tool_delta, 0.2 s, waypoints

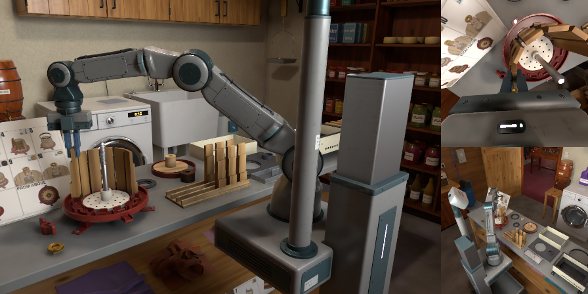R -421 310 980, 0 100 -1, 99 0 17, 9. Base. Camera 1265, 0 28 96, 100 -1 0

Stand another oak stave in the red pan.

R500500504501501500491 B500500500
